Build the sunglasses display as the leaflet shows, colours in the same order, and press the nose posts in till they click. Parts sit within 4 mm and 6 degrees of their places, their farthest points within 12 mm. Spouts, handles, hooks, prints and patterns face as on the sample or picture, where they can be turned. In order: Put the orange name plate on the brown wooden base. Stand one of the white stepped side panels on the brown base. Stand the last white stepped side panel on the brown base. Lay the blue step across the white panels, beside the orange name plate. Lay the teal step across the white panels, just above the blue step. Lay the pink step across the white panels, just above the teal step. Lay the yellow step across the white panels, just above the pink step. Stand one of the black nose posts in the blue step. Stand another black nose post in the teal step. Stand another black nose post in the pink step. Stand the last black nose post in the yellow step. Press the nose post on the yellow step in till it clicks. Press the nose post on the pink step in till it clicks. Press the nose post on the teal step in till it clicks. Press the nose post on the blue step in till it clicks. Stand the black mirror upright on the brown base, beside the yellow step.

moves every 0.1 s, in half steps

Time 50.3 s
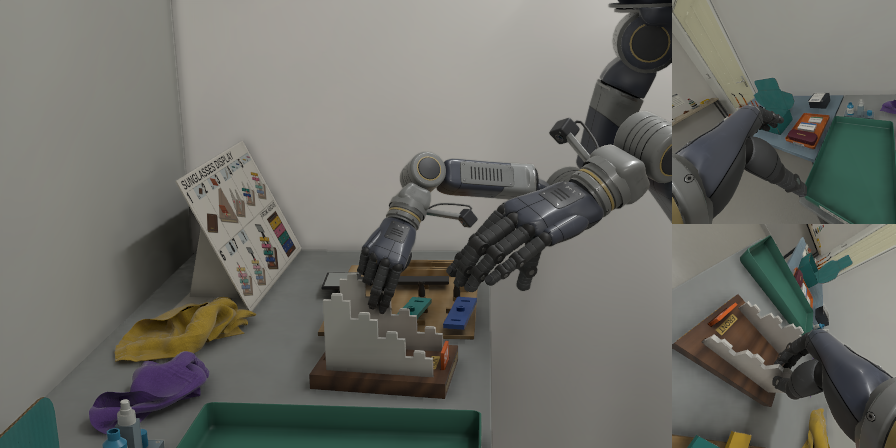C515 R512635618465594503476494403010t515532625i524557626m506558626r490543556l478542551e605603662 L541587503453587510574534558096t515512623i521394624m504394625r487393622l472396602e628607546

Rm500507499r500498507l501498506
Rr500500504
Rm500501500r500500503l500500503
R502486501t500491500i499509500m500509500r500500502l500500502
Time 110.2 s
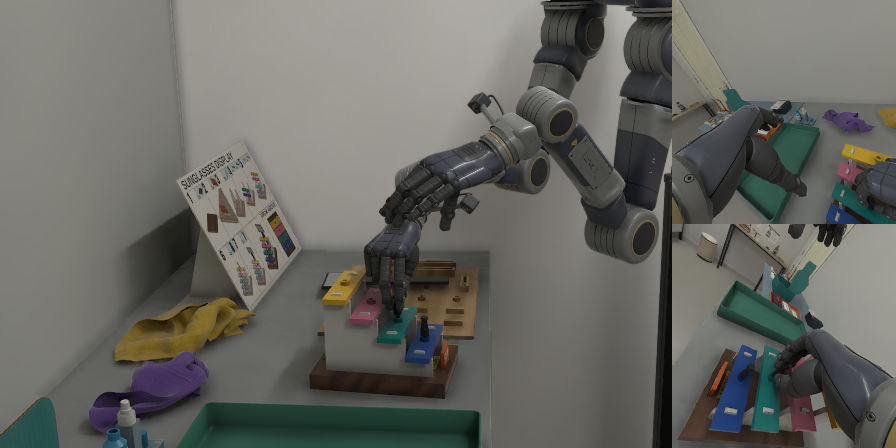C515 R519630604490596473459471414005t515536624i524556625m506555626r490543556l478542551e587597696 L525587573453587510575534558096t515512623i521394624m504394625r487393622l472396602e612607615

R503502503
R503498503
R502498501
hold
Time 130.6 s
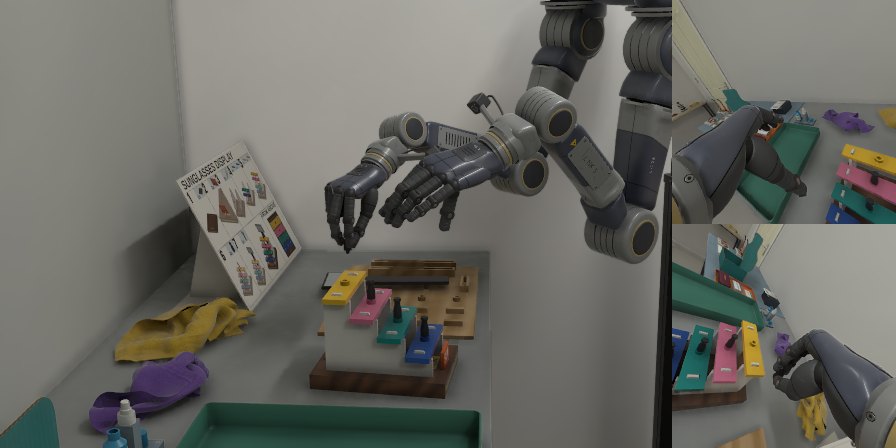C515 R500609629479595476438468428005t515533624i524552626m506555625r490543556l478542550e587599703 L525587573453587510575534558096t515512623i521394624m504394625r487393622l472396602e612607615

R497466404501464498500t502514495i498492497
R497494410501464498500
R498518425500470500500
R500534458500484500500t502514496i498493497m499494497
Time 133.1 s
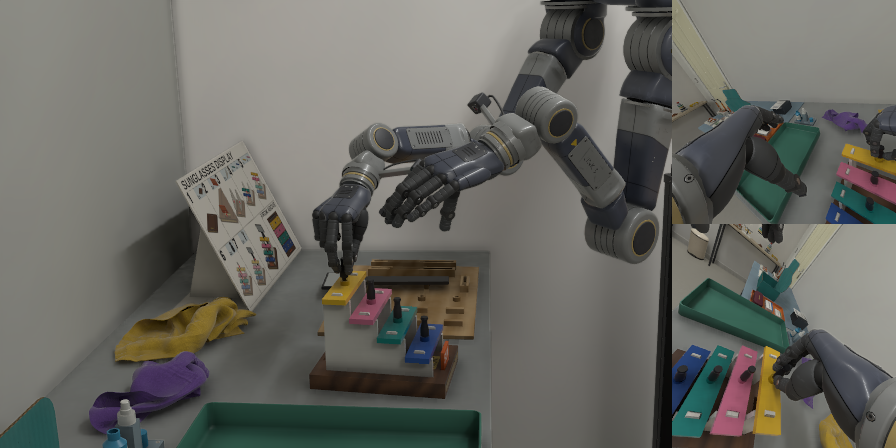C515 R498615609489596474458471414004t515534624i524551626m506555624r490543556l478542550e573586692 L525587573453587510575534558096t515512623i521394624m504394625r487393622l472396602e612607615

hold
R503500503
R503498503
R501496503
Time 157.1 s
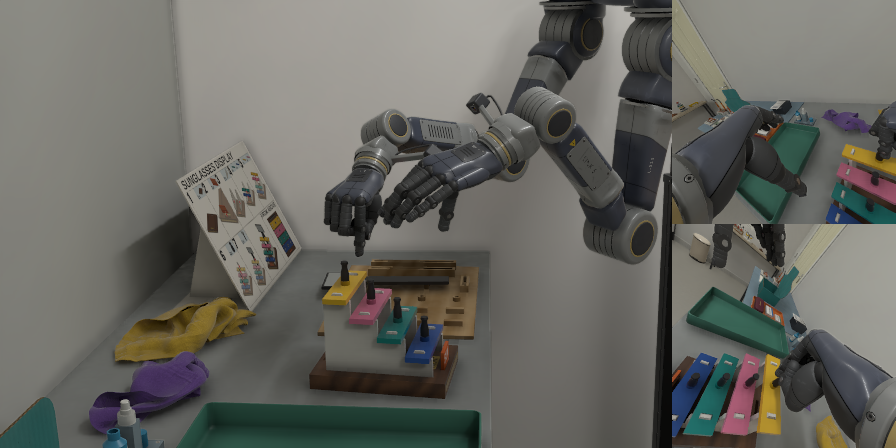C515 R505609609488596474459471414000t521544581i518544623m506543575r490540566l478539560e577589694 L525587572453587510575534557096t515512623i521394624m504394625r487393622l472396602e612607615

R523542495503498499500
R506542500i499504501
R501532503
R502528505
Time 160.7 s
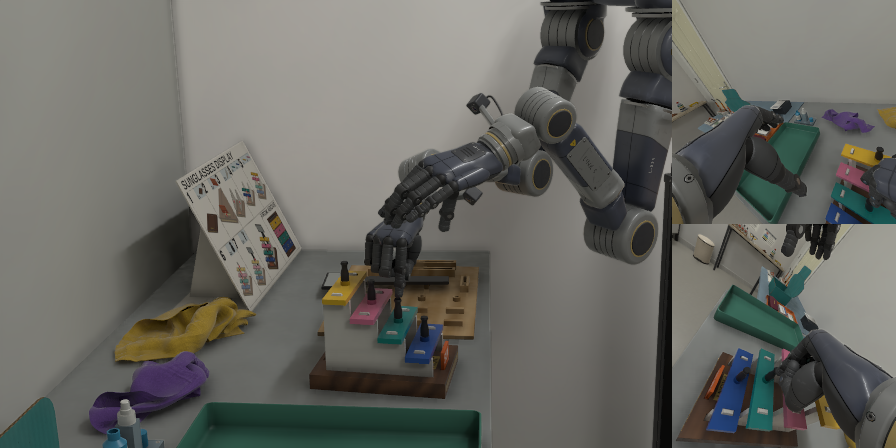C515 R519625605487595472459469414000t521544581i517548625m506543575r490540566l478539560e588598697 L525587572453588510575533558096t515512623i521394624m504394625r487393622l472396602e612607615

R540478488503500499500i499504501
R560496487505500498500i500499500
R548524489i500497499
R525542496503498499500
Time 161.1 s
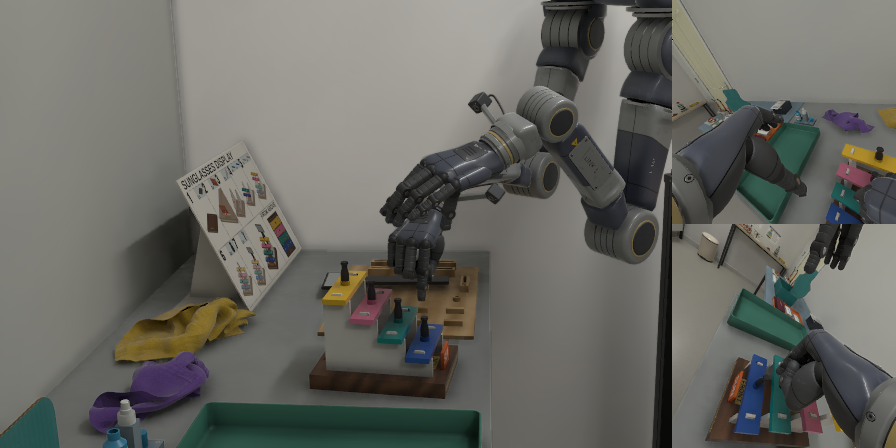C515 R529627602489596474459472413000t521544581i517548625m506543575r490540566l478539560e592599697 L526587572452587510574534558096t515512623i521394624m504394625r487393622l472396602e612607615

R506542500
R501532503500500500500
R502528505
R504530506
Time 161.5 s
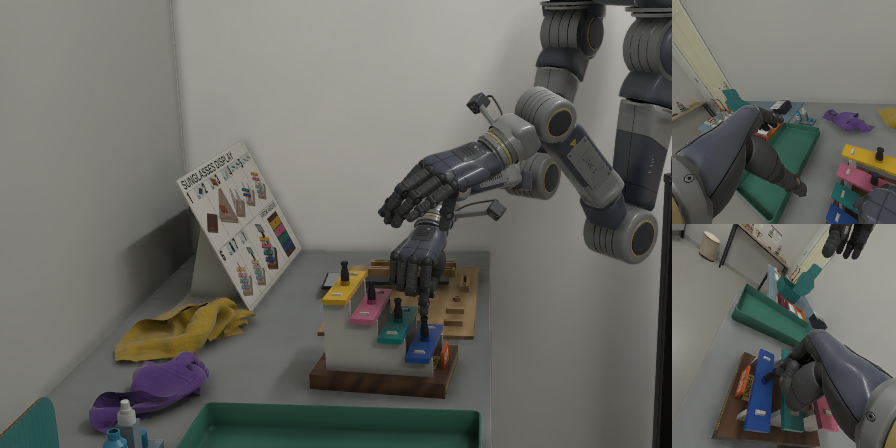C515 R529633602488596474459471414000t521544581i517547624m506543575r490540566l478539560e593600698 L525587573453587510575534557096t515512623i521394624m504394625r487393622l472396602e612607615

R507538509i500499500
R507548509
R507548509
Ri500501500
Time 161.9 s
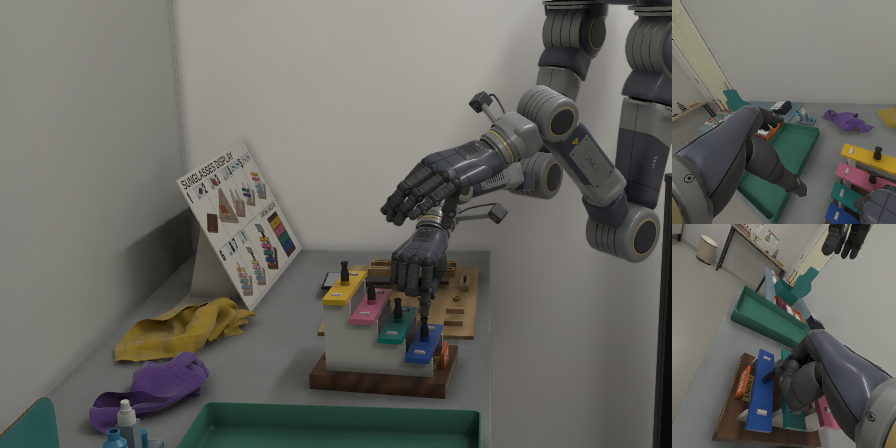C515 R529633602487595471459468414000t521544581i517548624m506543575r490540566l478539560e593600699 L526587573452587510574534557096t515512623i521394624m504394625r487393622l472396602e612607615

hold
Ri500502501
R506542506i500502501
R506530506505500498500
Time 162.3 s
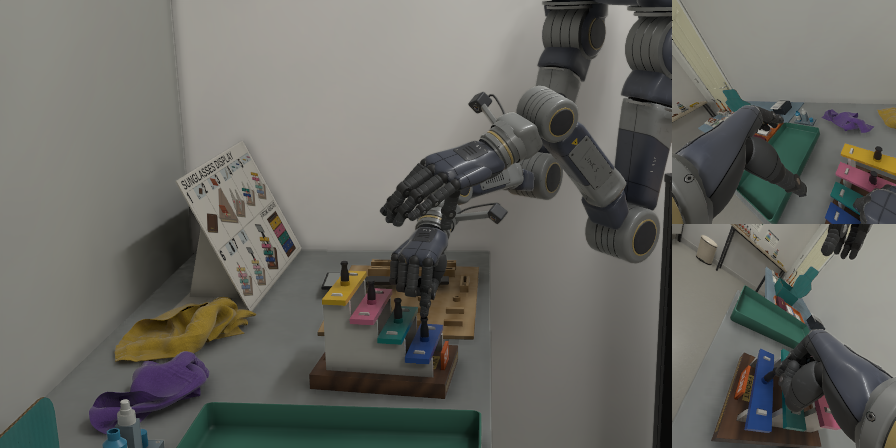C515 R529633602487595471459468414000t521544581i517548624m506543575r490540566l478539560e593601699 L526587573452587510575534557096t515512623i521394624m504394625r487393622l472396602e612607615

R505514504503500499500
R504494501501500498500
R504474499500500500500
R511444498
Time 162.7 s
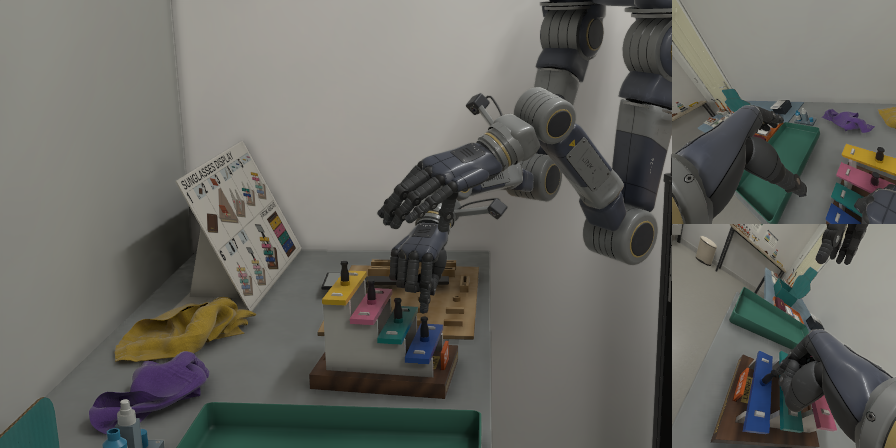C515 R529630602487595471459468415000t521544581i517549625m506543575r490540566l478539560e594601699 L525587572453588510575533558096t515512623i521394624m504394625r487393622l472396602e612607615

R522426497i500499500
R524436498
R518456498
R509478499
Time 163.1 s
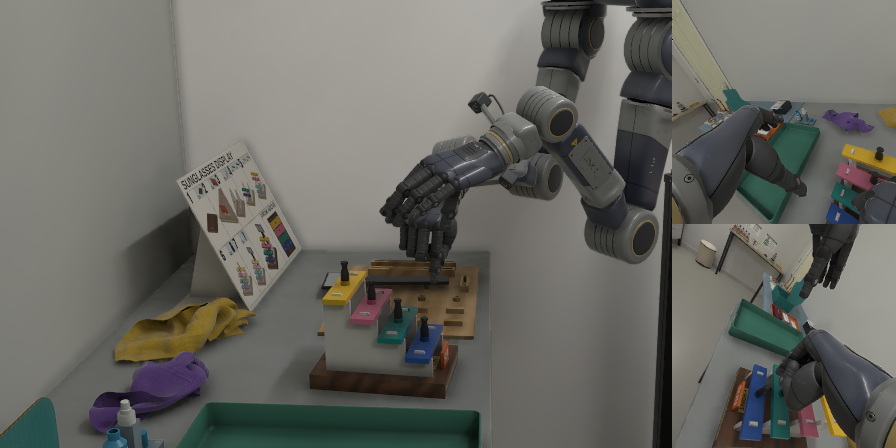C515 R533618601487595471459468415000t521544581i517548624m506543575r490540566l478539560e594601698 L525587573452587510575534558096t515512623i521394624m504394625r487393622l472396602e612607615

hold
R501498503
hold
Ri500501500
Rt500501508i499509503m500500504
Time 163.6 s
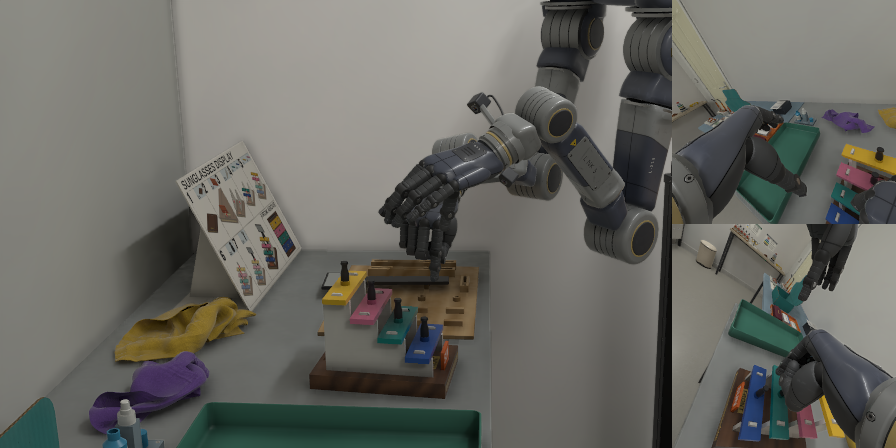C515 R533618601487595471459468415000t521544581i517548624m506543575r490540566l478539560e594600698 L525587573453587510575534558096t515512623i521394624m504394625r487393622l472396602e612607615

Rt498492529i500526505m499505522
Rt496468542i502540503m499528543l501500500
Rt495449534i504543499m500552544
Rt497453517i506533496m501553529
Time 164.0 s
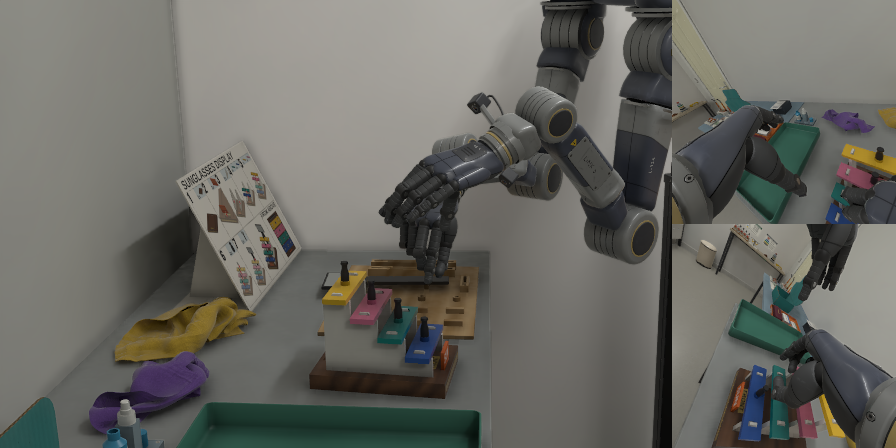C515 R533618601487595471459468415042t517519622i519585629m505566616r490540566l478539560e594600698 L525587572453587510575534558096t515512623i521394624m504394625r487393622l472396602e612607615

Rt498470502i504521496m501534511
Ri503509497m501519500
Rt499495499
hold
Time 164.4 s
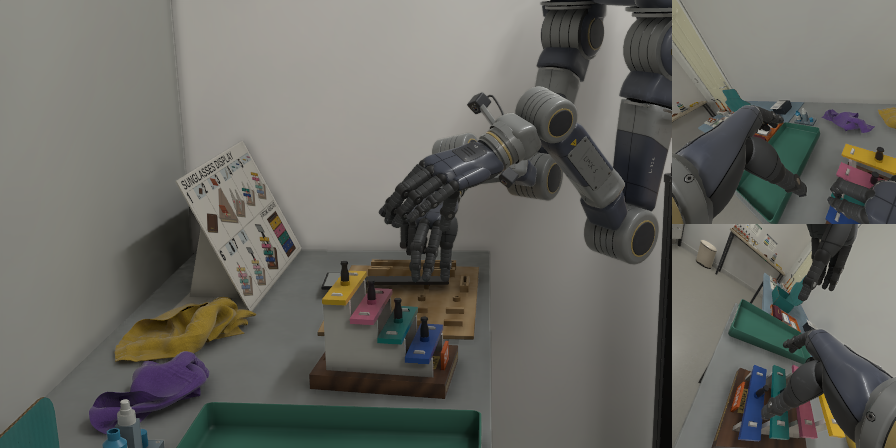C515 R533618601487595471459468415096t515489623i523602625m506604625r490540566l478539560e594600698 L525587572453587510575534558096t515512623i521394624m504394625r487393622l472396602e612607615

Rm500502500
R502500505t500505502i501498500m500495501
R499502521501498498500t500514502i501491500m500487501
R492508542501496496500m500488500
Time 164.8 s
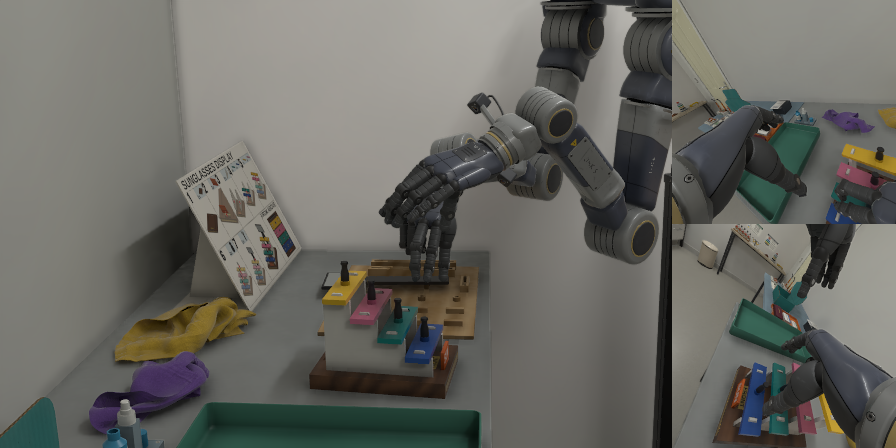C515 R533618604488595471459469414085t515497625i524595627m506598626r490540566l478539560e594601699 L525587572453587510575534558096t515512623i521394624m504394625r487393622l472396602e612607615

R485514569504494495500t500511500m500489500
R481520591505492493500t500508499i500494498m500489499
R478522600505490491500t500509500i500490500m500489500
R477522602507490492500t500502500i500498500m500498500l501500499
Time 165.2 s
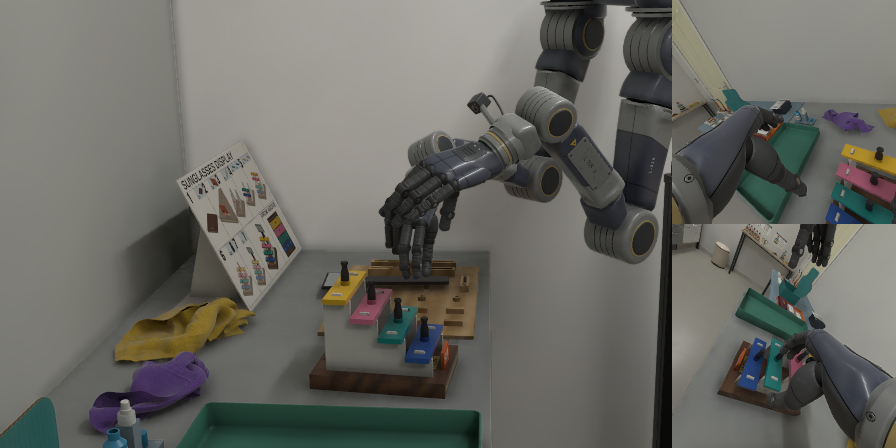C515 R528623623495596474463474411062t515508625i524586625m506585625r490540566l478539560e595603706 L525587573453587510575534557096t515512623i521394624m504394625r487393622l472396602e612607615

R477522604507490492500t501508500i500496500m500496500r500501498l501501498
R478524605507490492500t500499500i499500500m500499500r500501500l501500500
R478524605507490492500t500504500i499496500m500495500l500500499
R477524604507490492500t499500500i500498500m500499500l500500501e490498511
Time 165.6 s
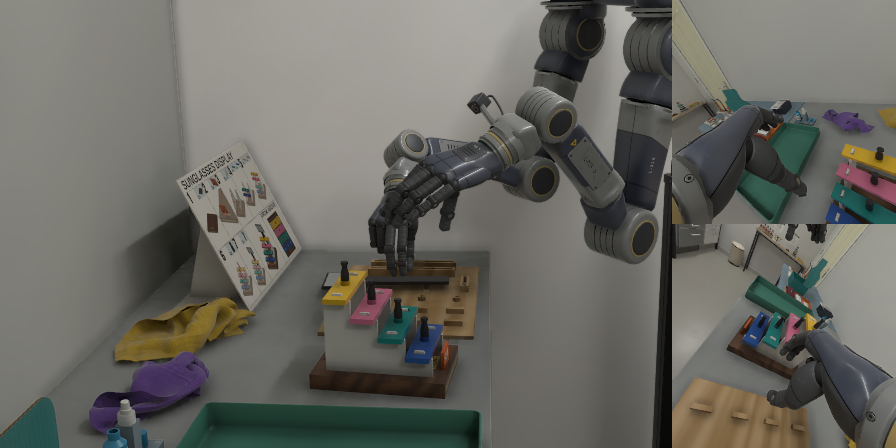C515 R523628646502598479469481407058t515510625i523584626m506582625r490541565l479539559e595605712 L525587573453587510575534558096t515512623i521394624m504394625r487393622l472396602e612607615

R477524604507490492500t500505500i500498500m500498500l500500499
R477522602509490493500t500500499m500501500l500500501
R477522602509490493500
R477524602509490493500t500498500
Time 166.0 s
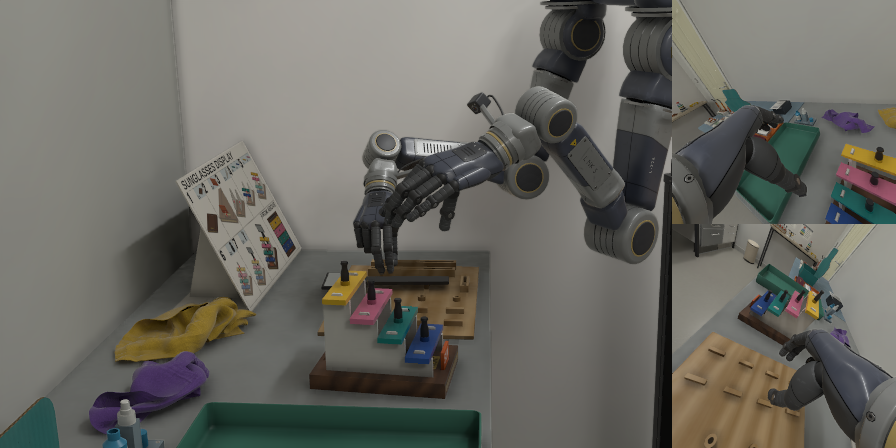C515 R518634669509598485475488404056t515511624i523583626m506583625r490541566l479539560e591604715 L525587573453587510575534558096t515512623i521394624m504394625r487393622l472396602e612607615

R479524603508490494500
R477522602508490494500
R477522602509490493500
R477524602509490493500
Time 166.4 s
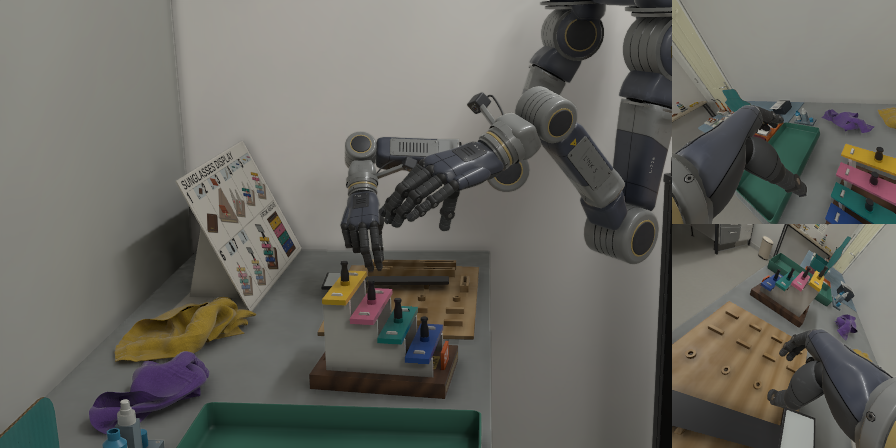C515 R513639691515598492482494402057t515511625i523583626m506583625r490541566l479539560e583600720 L525587573453587510575534557096t515512623i521394624m504394625r487393622l472396602e612607615

R479528597508490494500
R482528587508490496500
R489528562506494496500
R494526536505498498500
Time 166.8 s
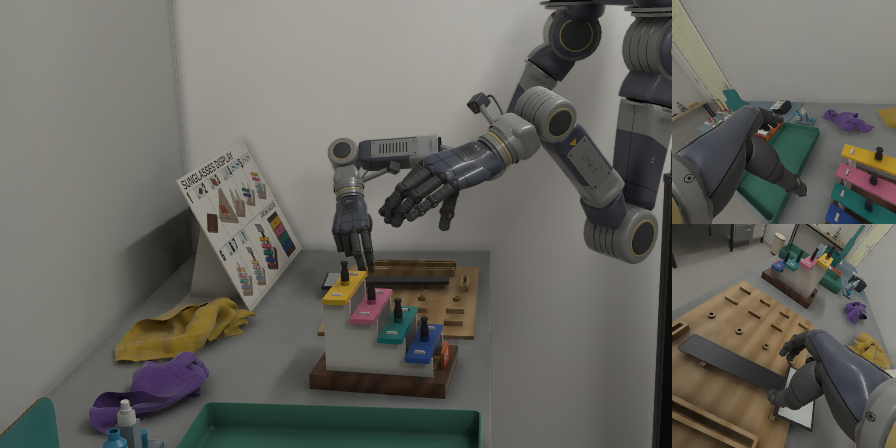C515 R510645708519598497488499401057t515511625i523583626m506583625r490541566l479539560e575596726 L525587573453587510575534557096t515512623i521394624m504394625r487393622l472396602e612607615

R499516515
R501504504
hold
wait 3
R503498499
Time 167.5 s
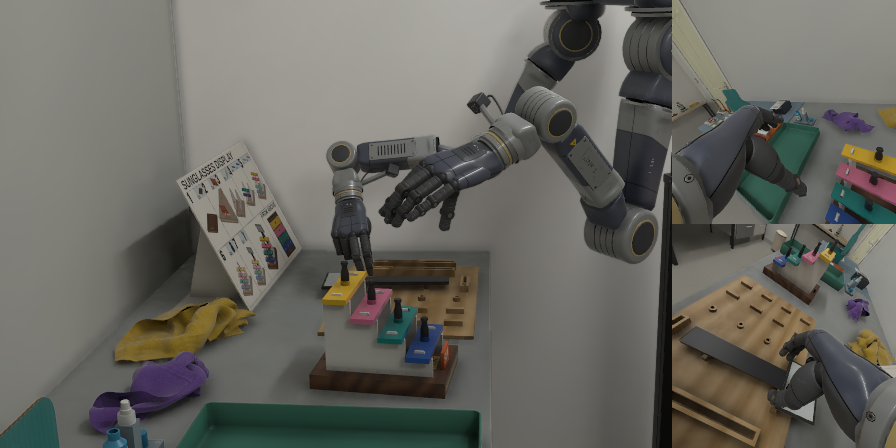C515 R509647709519598498488500401057t515511625i523583626m506583625r490541566l479539560e574595727 L525587573453587510575534557096t515512623i521394624m504394625r487393622l472396602e612607615

R503500497
hold
hold
hold
R500512500499498502500t500505500i500495500m500495500
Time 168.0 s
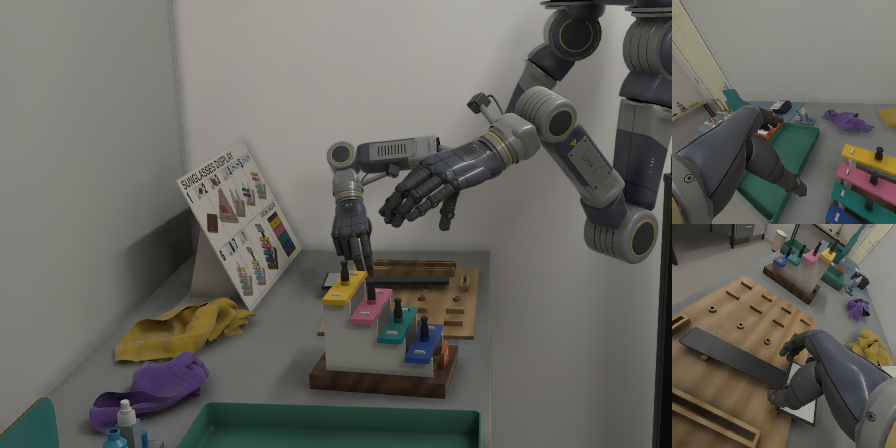C515 R510647709519598498488500401057t515511625i523583626m506583625r490541566l479539560e574595727 L525587573453587510575534557096t515512623i521394624m504394625r487393622l472396602e612607615

R500526500
R502530501i500495500m500495500
R502528501t500504500i500495500m500495500
R504516499t500504500i500495500m500495500
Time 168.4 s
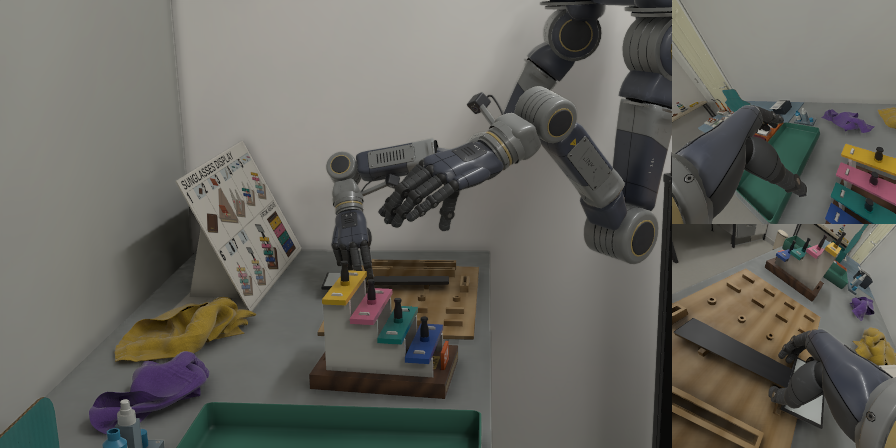C515 R509653709519598498489500401046t515516625i523577626m506577625r490541566l479539560e574595727 L525587573453587510575534557096t515512623i521394624m504394625r487393622l472396602e612607615

Rt500504500i500495500m500495500
R502498501t500504500i500495500m500495500
Rt500505500i500495500m500495500
Rt500505500i500494500m500495500
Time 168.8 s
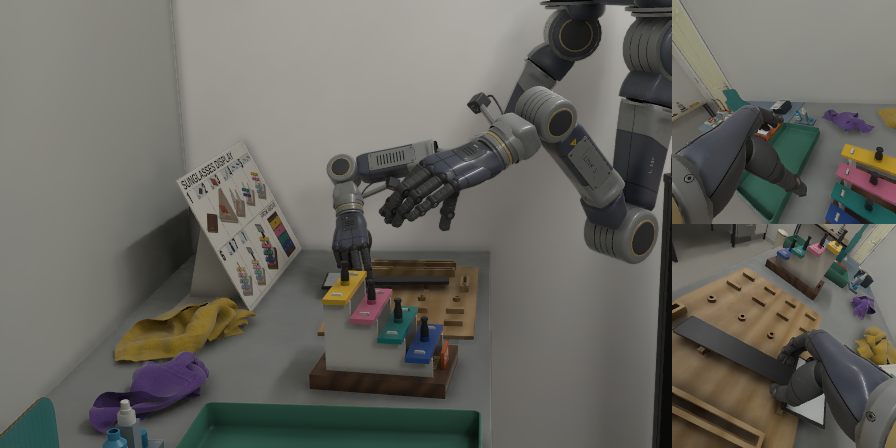C515 R509654709519598498489500401035t515521625i523571626m506571625r490541566l479539560e574595727 L525587573453587510575534557096t515512623i521394624m504394625r487393622l472396602e612607615

Rt500505500i500494500m500495500
Rt500501500i500499500m500499500
Rt501510498i500496499m500496499r500500499l500500499
Rt501519495i499492498m500493497r500500497l501500497
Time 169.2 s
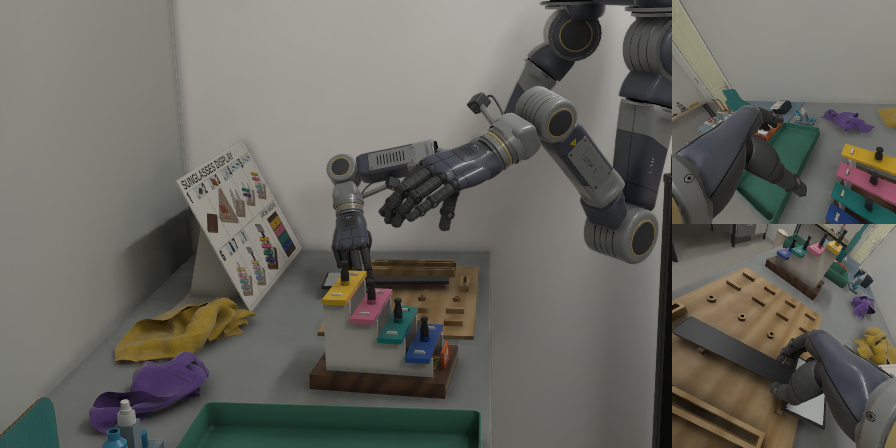C515 R509654709518598498489500401031t515522625i524568626m506569626r490541565l478539560e574595727 L525587573453587510575534557096t515512623i521394624m504394625r487393622l472396602e612607615

Rt502525493i499489497m500490496
Rt502523493r500500497
Rt502524493i499487496m499488495r500500497l501500497
R503496499
R503482499r500500497
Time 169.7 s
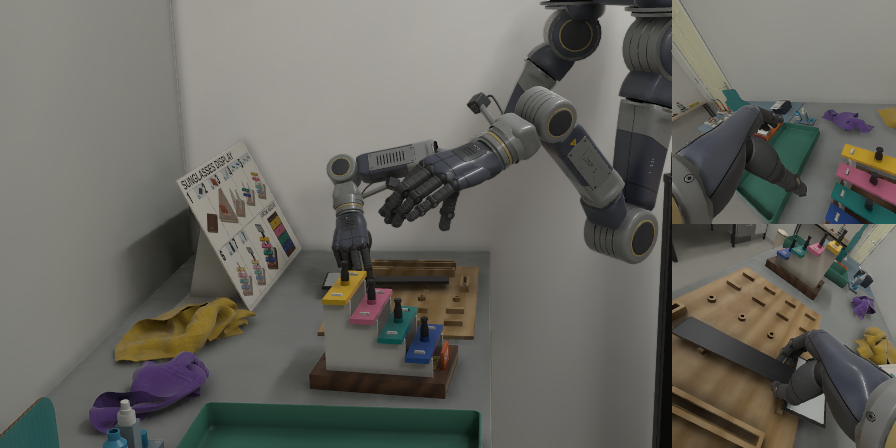C515 R509654709519598498489500401029t515524624i524568625m506568625r490540561l479539555e574595727 L525587573453587510575534557096t515512623i521394624m504394625r487393622l472396602e612607615

R501466496501500503500m500488496r500500497l500500498
R499454485502502511500
R500444470502502520500
R499442455503502528500r500501498l500501498
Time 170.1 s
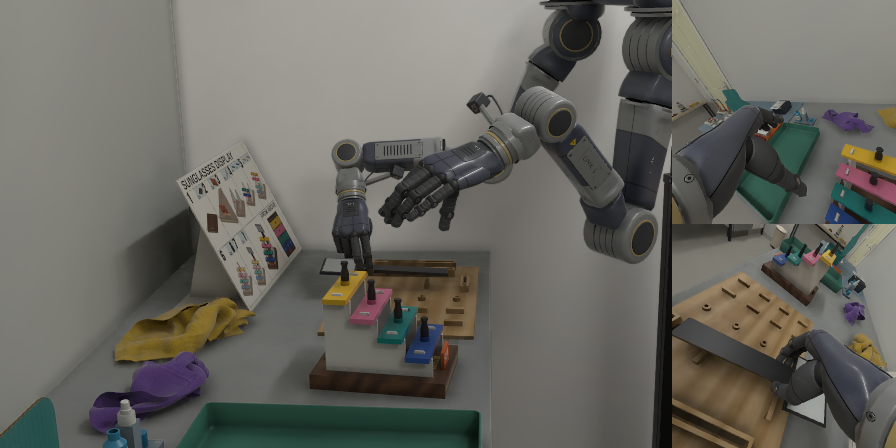C515 R509646706513599499488500401029t515524624i524568625m507568625r490540559l479539553e578598725 L525587573453587510575534557096t515512623i521394624m504394625r487393622l472396602e612607615

R496446446505502535500
R494448443504504537500
R494448445505504535500t503524493r499501499l500501499
R496450446507504536500
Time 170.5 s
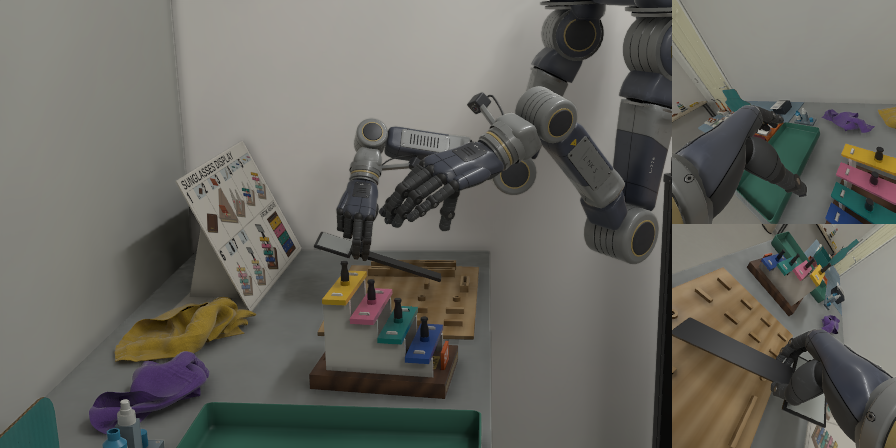C515 R506633693484599503485500401029t515524624i524567625m507568625r490541557l479540552e588603721 L525587573453587510575534558096t515512623i521394624m504394625r487393622l472396602e612607615

R496450446507502536500
R496450446504502537500r500501499l500501499
R494450445504504537500
R494452445507504536500
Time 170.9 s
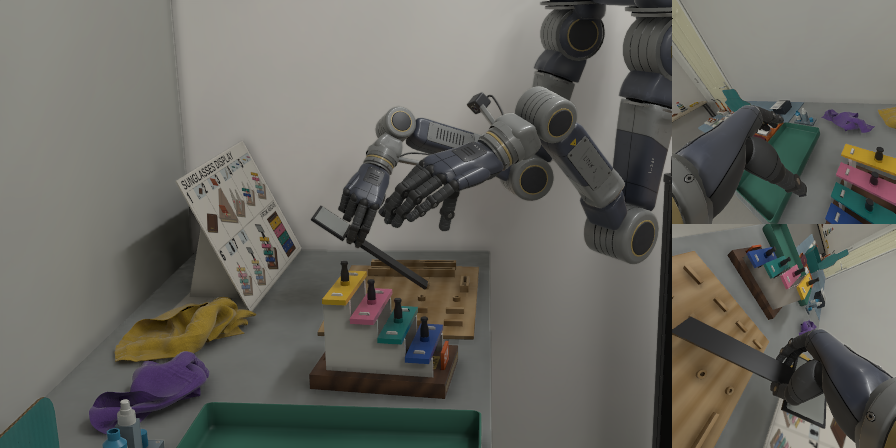C515 R504622681457590508483500401029t516524624i524568625m507568625r490542556l478542551e595605719 L525587573453587510575534557096t515512623i521394624m504394625r487393622l472396602e612607615

R494452445507502536500
R496452446507502536500
R494452445507504536500
R494454445508504537500
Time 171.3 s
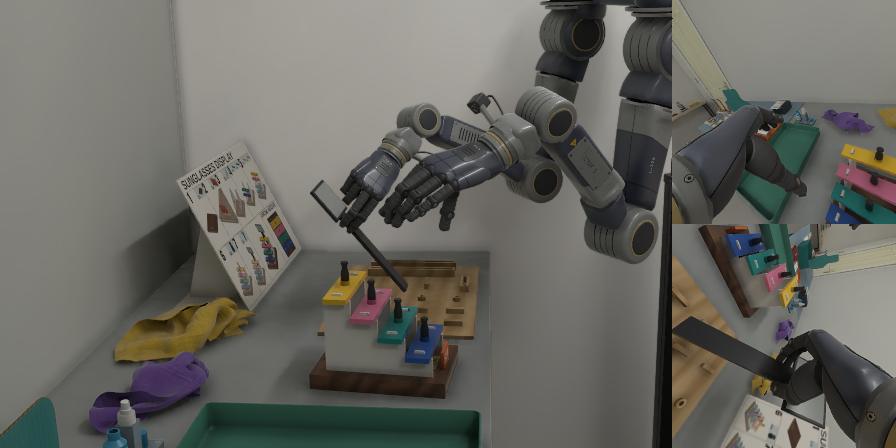C515 R501611669435575513480500402029t516524624i524568625m507568625r490542556l478542550e598606718 L525587573453587510575534558096t515512623i521394624m504394625r487393622l472396602e612607615

R494454445508502537500
R494456445507502536500
R493462447507504536500
R493468447508504537500
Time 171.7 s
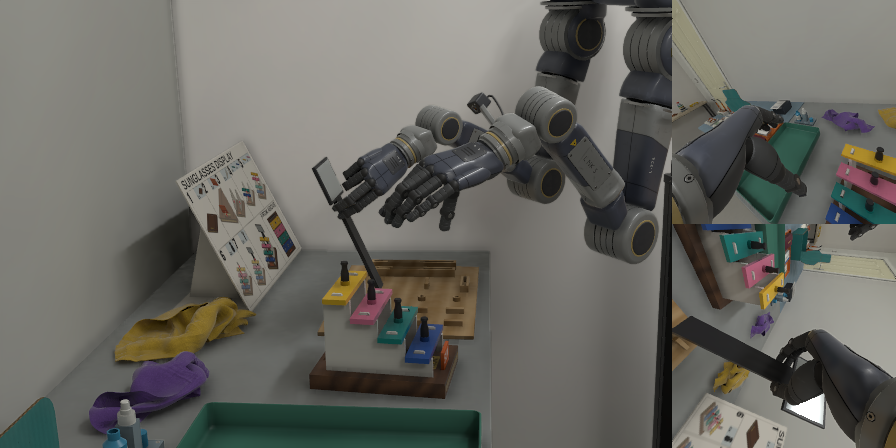C515 R498602657418554519478500403029t516524624i524568625m507568625r490542556l478542550e599606715 L525587573453587510575534558096t515512623i521394624m504394625r487393622l472396602e612607615

R493474447508502537500
R491486446508502537500
R491502446508504537500
R492530451507502530500
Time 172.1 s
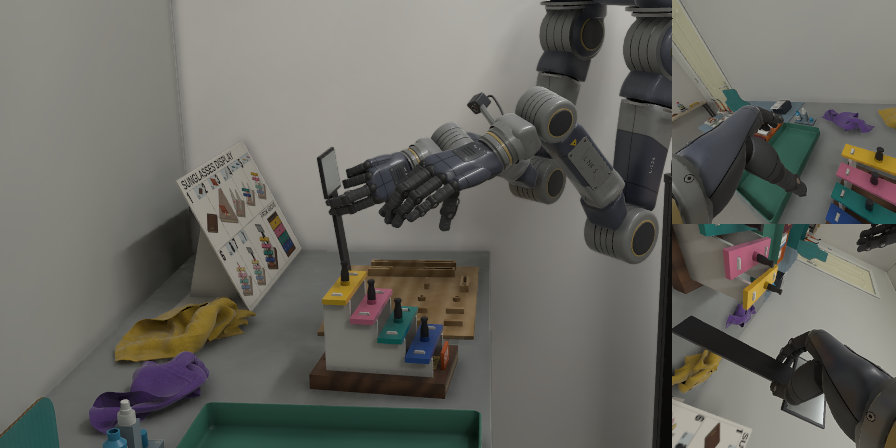C515 R496598645407528524475500403029t516523624i524568625m507568625r490542556l478542550e599606712 L525587573453587510575534558096t515512623i521394624m504394625r487393622l472396602e612607615

R492550451506500519500
R488538437503500510500
R484514418
R481502409
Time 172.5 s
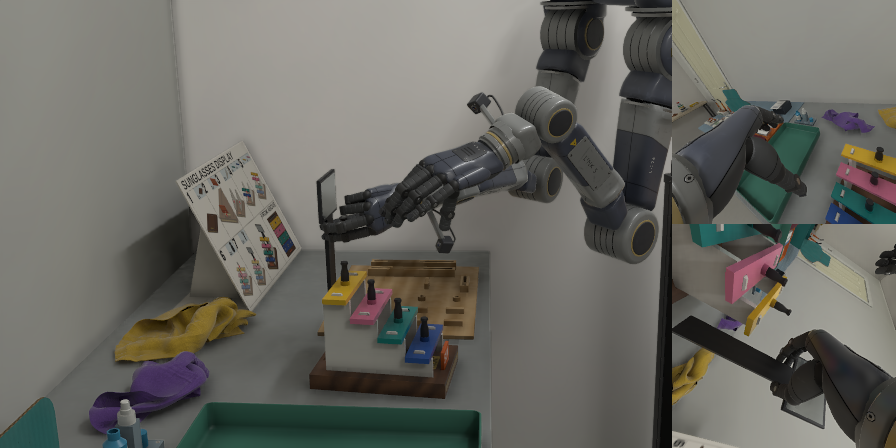C515 R492605630405519525475501403029t516523624i524568625m507568625r490542556l478542550e594602704 L525587573453587510575534558096t515512623i521394624m504394625r487393622l472396602e612607615

R483502409e460456427
R488508420
R497516435
R506522464
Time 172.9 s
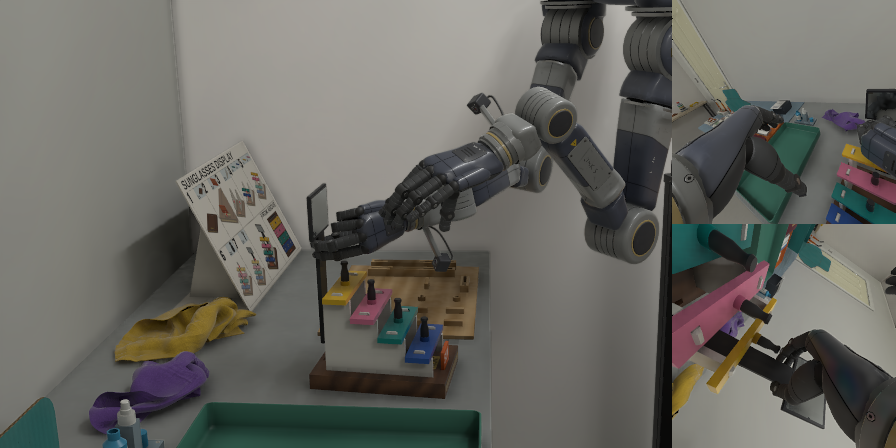C515 R489608612405519525475501403029t516523624i524568625m507568625r490542556l478542550e587593690 L525587572453587510575534558096t515512623i521394624m504394625r487393622l472396602e612607615

R512524489
R510516501
hold
hold
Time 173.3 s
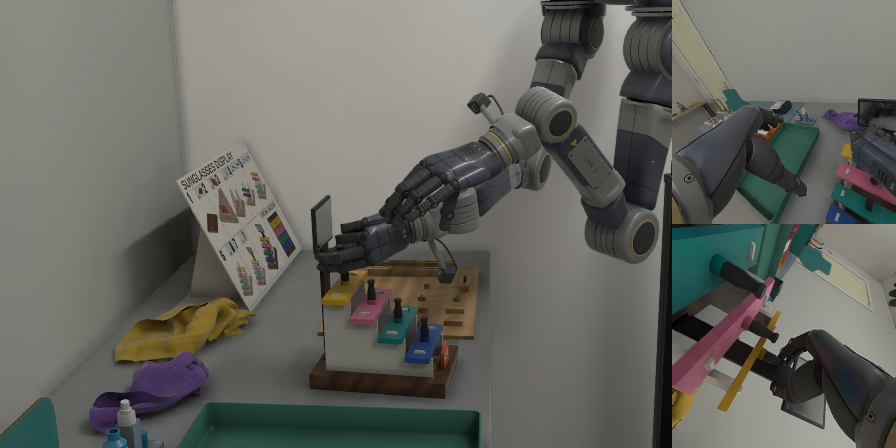C515 R491611610405519525475500403029t516523624i524568625m507568625r490543556l478542550e587593689 L525587573453587510575534557096t515512623i521394624m504394625r487393622l472396602e612607615

hold
hold
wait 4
R502496505
hold
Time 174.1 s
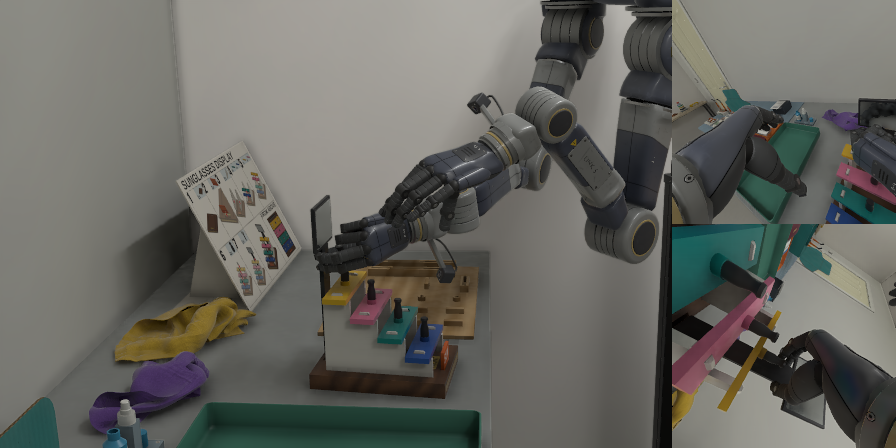C515 R491611610405519525475501403029t516523624i524568625m507568625r490543556l478542550e587593689 L525587572453587510575534558096t515512623i521394624m504394625r487393622l472396602e612607615

hold
hold
R501500503
R499504502
R499506502
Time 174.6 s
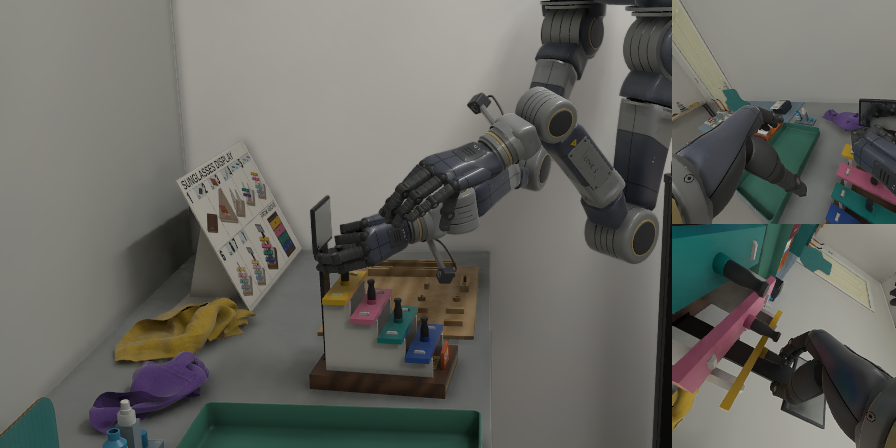C515 R491612610405519525475500403029t516523624i524568625m507568625r490543556l478542550e587593689 L525587572453587510575534558096t515512623i521394624m504394625r487393622l472396602e612607615

R501506503
R503506503
R503504503
hold
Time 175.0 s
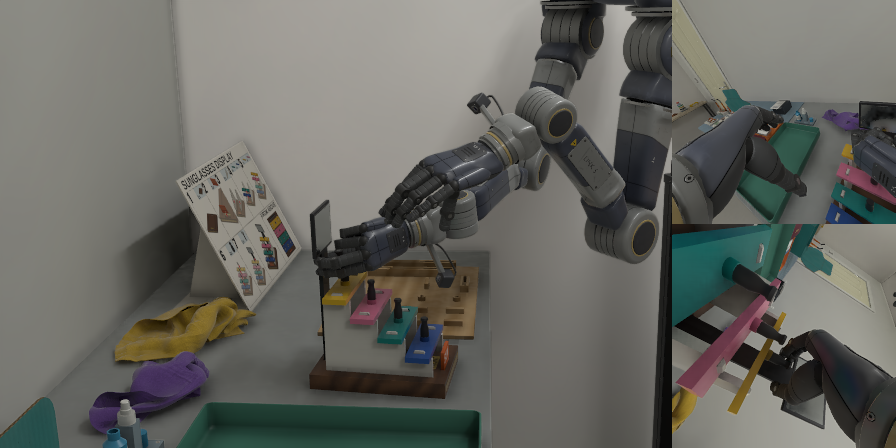C515 R491614611405519525475500403029t516523624i524568625m507568625r490543556l478542550e586593689 L525587572453587510575534558096t515512623i521394624m504394625r487393622l472396602e612607615

R502500501
hold
hold
R503502503t504529491i497485496m499487495
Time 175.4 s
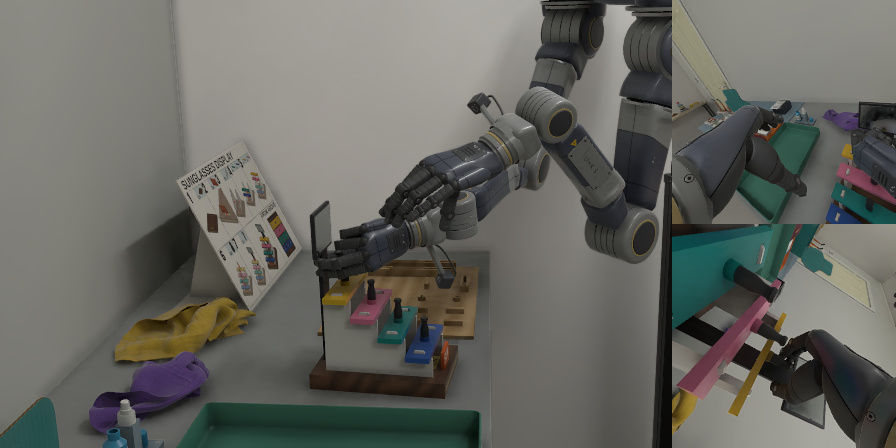C515 R490614610405519525475500403029t516523624i524568625m507568625r490543556l478542550e586592689 L525587572453587510575534558096t515512623i521394624m504394625r487393622l472396602e612607615

R506504502501500503500t505536486i497481494m499483493
R505510504t505537486m499482493
R505514504t505538485i498480493
R502516505
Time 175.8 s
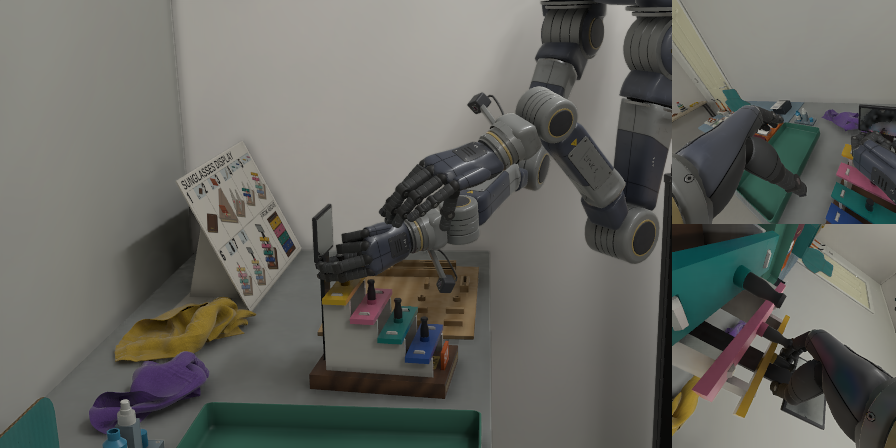C515 R491616610405518525475501403029t516524625i524567625m507567625r490543556l478542550e586592689 L525587573453587510575534558096t515512623i521394624m504394625r487393622l472396602e612607615

R502516505i497480493
R502510505r500501500
hold
hold
R501500503t503529490i498485495m498486494
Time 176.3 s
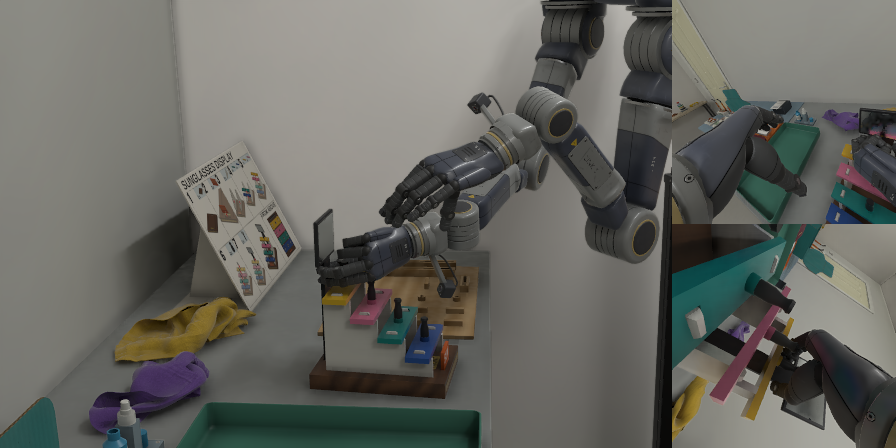C515 R491617611405518525475500403028t516524625i523568625m507567625r490543556l478542550e586592689 L525587572453587510575534558096t515512623i521394624m504394625r487393622l472396602e612607615

R502498501t501510498i500495499m499495499
R502496501t500499500i500501500m500501500
Rt500498500i500502500m501502500
Rt500497500i500503500m501503500
